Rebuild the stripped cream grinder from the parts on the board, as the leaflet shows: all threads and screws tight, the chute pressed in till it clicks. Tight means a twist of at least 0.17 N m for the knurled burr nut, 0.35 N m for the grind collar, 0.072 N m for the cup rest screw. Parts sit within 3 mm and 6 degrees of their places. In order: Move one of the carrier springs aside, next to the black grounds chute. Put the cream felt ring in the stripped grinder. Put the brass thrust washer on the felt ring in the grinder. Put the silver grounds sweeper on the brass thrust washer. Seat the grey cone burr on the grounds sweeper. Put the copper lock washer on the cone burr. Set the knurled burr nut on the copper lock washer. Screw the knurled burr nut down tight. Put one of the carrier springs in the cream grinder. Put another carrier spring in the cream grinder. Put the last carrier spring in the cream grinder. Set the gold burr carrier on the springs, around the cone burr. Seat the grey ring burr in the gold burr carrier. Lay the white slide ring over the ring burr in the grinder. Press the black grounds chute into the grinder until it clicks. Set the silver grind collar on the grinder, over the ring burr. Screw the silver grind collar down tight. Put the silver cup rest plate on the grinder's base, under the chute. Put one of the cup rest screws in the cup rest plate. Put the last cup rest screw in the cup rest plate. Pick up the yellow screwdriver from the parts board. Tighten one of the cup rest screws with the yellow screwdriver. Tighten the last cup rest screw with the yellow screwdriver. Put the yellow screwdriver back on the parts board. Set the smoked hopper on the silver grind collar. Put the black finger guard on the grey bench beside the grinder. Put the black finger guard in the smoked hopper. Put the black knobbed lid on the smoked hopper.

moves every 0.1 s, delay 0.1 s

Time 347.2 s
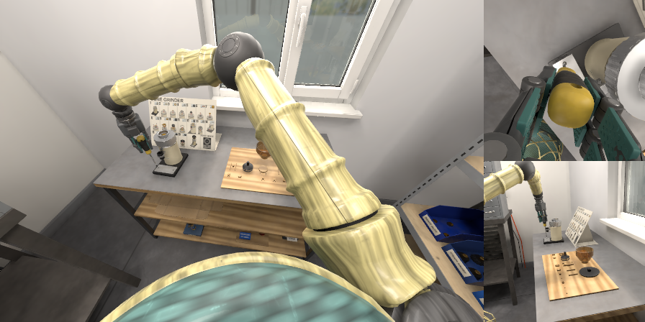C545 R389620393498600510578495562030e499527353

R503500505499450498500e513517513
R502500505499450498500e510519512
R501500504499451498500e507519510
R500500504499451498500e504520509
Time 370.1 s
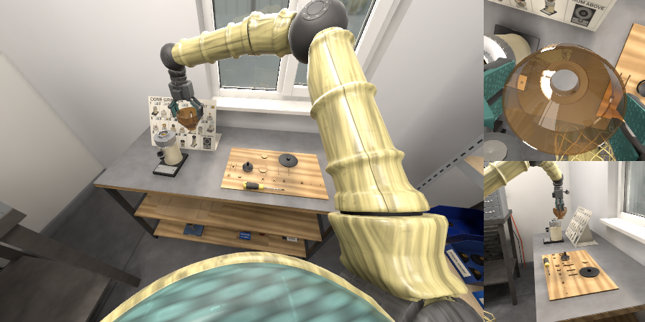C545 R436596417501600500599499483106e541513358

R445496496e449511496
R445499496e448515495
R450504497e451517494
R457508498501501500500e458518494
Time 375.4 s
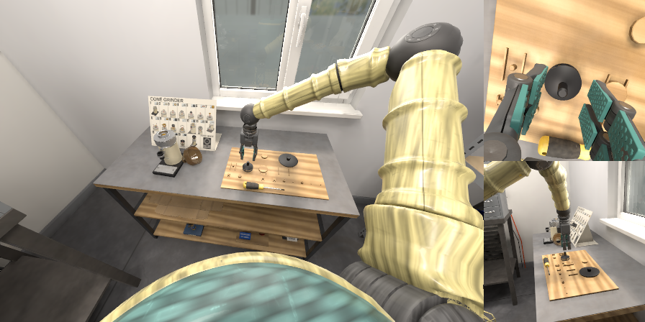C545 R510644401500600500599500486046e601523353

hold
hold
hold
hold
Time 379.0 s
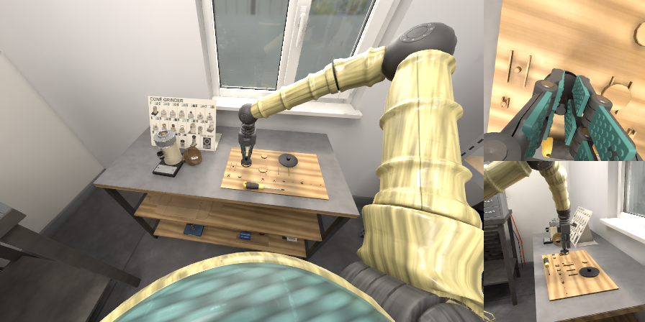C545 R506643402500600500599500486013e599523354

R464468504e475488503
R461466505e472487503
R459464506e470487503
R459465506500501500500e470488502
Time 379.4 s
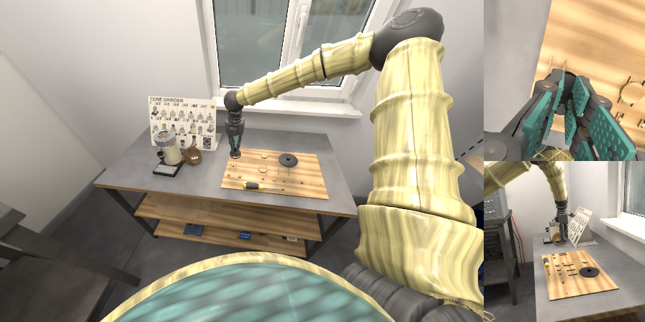C545 R491629404500600500599500486013e588517355

R459465506e469489502
R459465506e469490501
R460465505e468490500
R460465505500501500500e467491500
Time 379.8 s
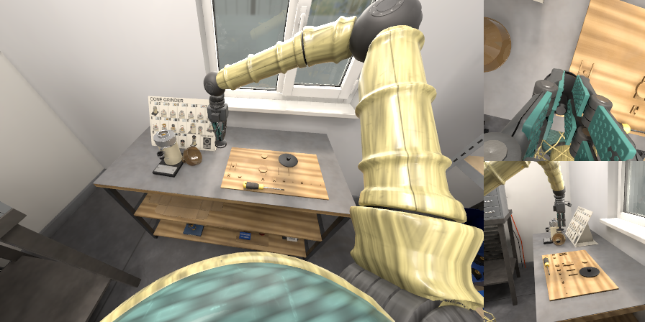C545 R471612408500600500599500485013e571511356

R459465506e467492500
R459466506e465493499
R459467506e464494498
R458467506500501500500e462496498
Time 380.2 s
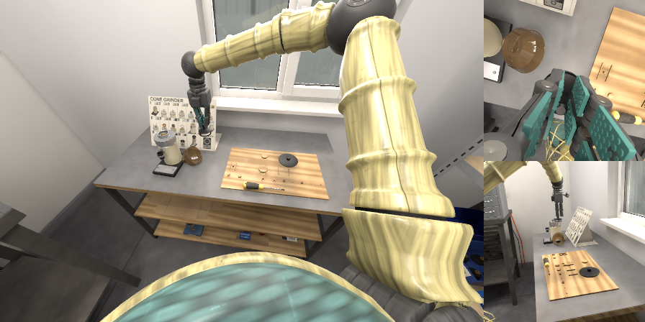C545 R456598410500600499599499484013e560509356

R456470506e459498499
R454474507e456501498
R451480507e453505498
R449485507e450509498
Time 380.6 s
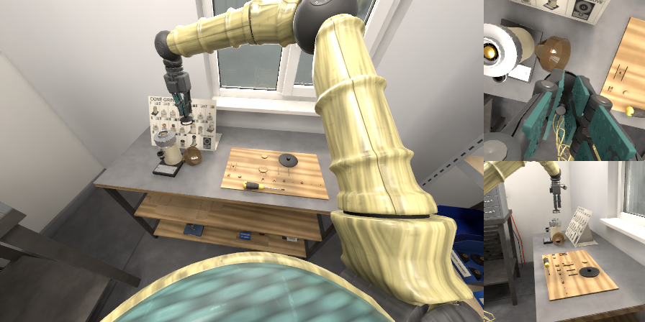C545 R436586413501600499599499483013e542508355

R448491508500501500500e447514497
R448497508e445519496
R451504508e447522495
R458508507e454523496
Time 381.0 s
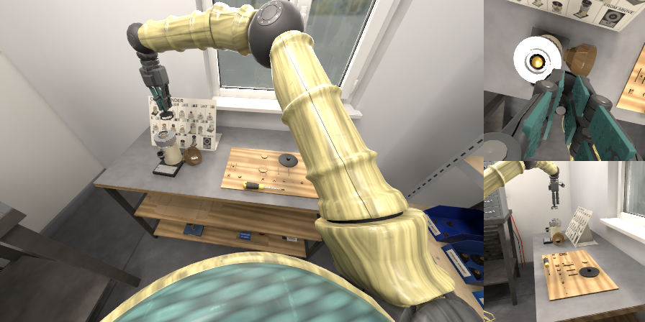C545 R414583417501600498598499482013e518515354

R472518504501501501500e472521500
R486528503
R496532502
R499531501
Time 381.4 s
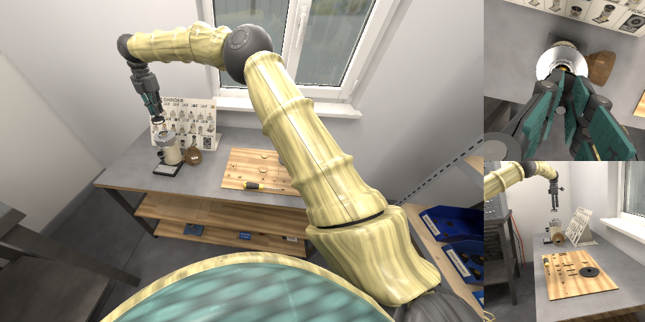C545 R403592419500600499598499481013e504524354

R499525500
R500517500
R501508499
R501502500
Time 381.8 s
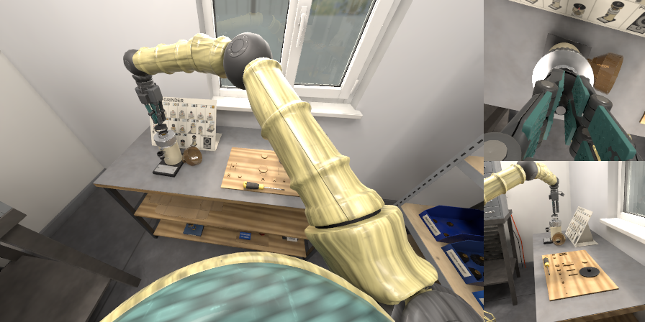C545 R403601419500600499598500481013e504527355

R500500500
hold
R500500499
R503499496500502500500
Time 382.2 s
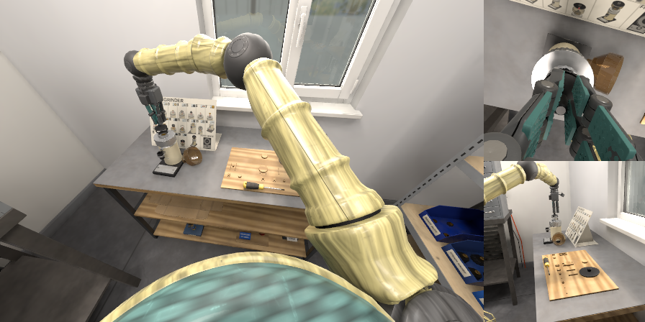C545 R403602418500600499598500481013e504527356

R507499491500505500500e511493502
R513499483500509500500e520485501
R518499477500512500500e525477499
R522498471499515500500e529471495
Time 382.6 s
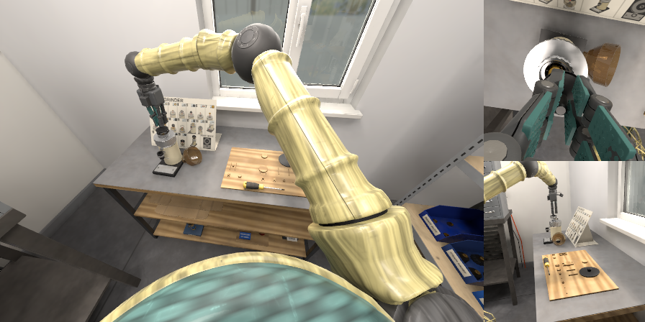C545 R407602413500600499596500472013e509523356

R524498467499517500500e529471494
R525501468499518500500e528472492
R524504469499518500500e524475491
R522510471499518500500e519480492
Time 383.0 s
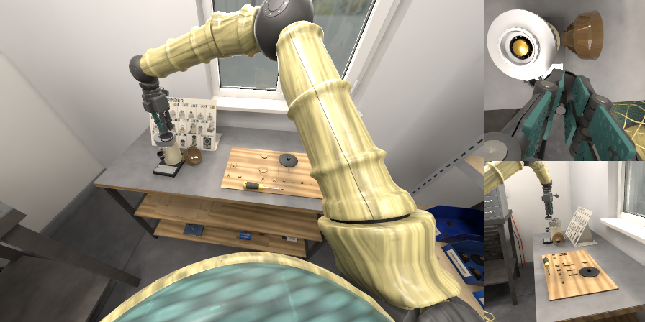C545 R417602400499600500586500448013e522511353

R519516474499518500500e514484493
R517526477499519500500e508489495
R516536480499519500500e503494497
R513543483500518500500e497499499
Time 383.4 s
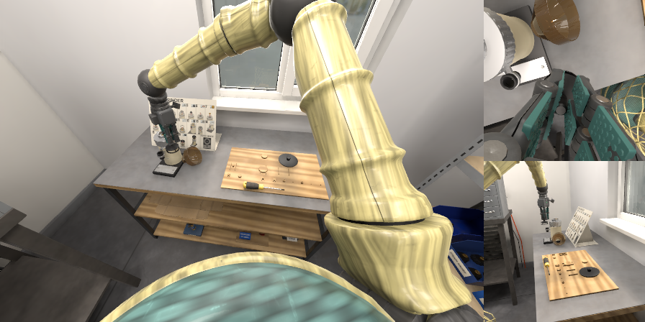C545 R426611389499600499568500426013e528503350

R511547485500517500500e491503500
R510550486500517500500e487505500
R510548487500517500500e485506500
R508543489500515500500e485507500
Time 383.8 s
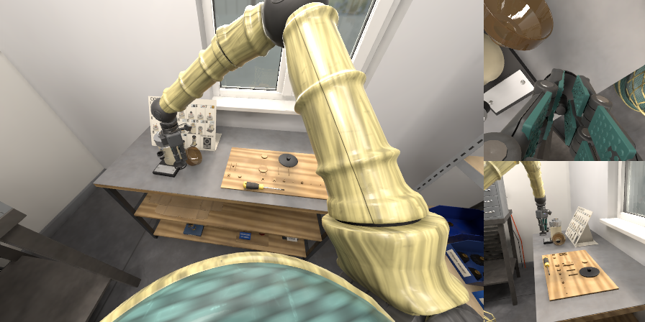C545 R431635382499600500543500410013e523505350

R506537492500511500500e485509501
R504534495500506500500e487511504
R502530498e489513505
R500523499e492511504
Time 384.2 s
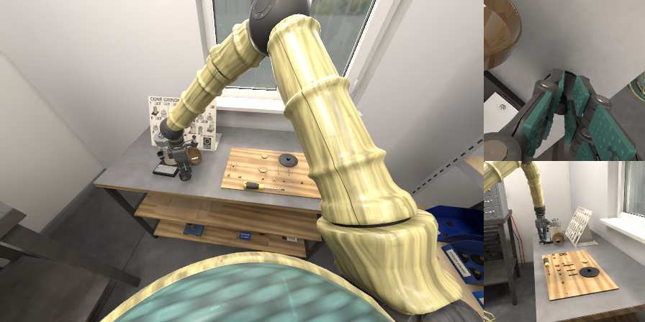C545 R433650379499600500533500406013e517510351

R500515500e495508503
R500509500e497505502
R500506500
R500503500
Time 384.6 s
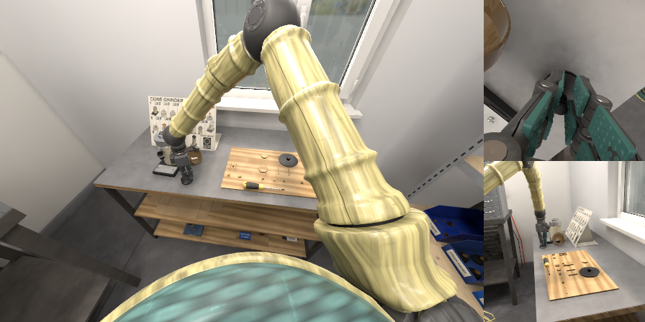C545 R433655379499600500533500406013e515512352

hold
hold
R500501500
R500502500
hold
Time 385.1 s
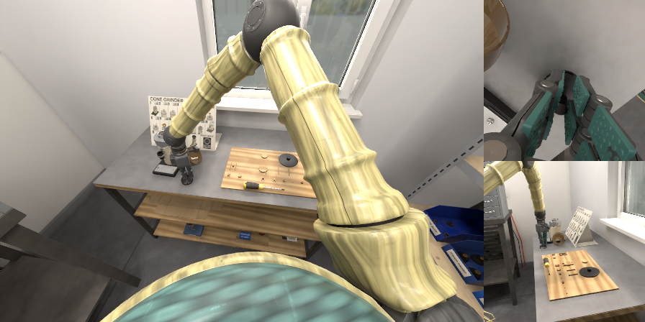C545 R433655380499600500533500406013e515513352

hold
R500501500
R500500500500500500510
R500500500500500500509
hold
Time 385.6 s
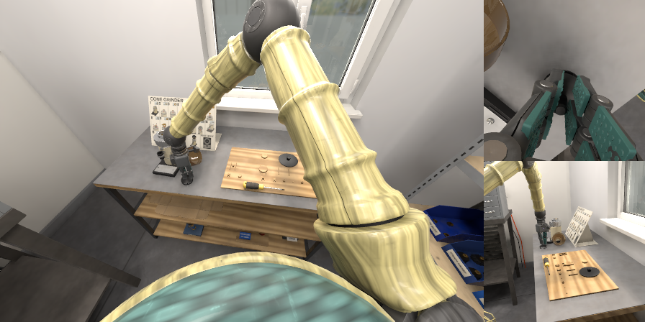C545 R433655379499600500533500406021e515513352

hold
R500499500500500500504
R500494500
R500486500500500500519
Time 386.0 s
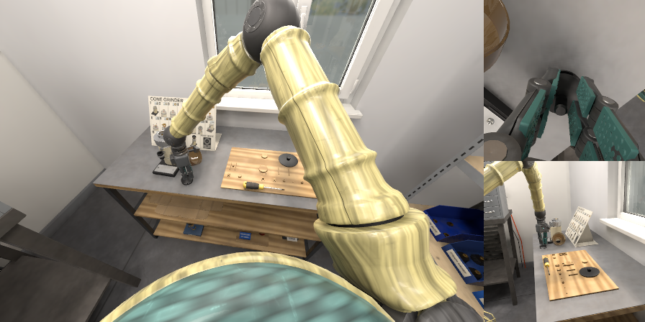C545 R433655380499600500533500406026e515513352

R501474502e512486496
R504466506500502503540e522483496
R512470518497510512500e538483500
R518480529494517522540e554491507
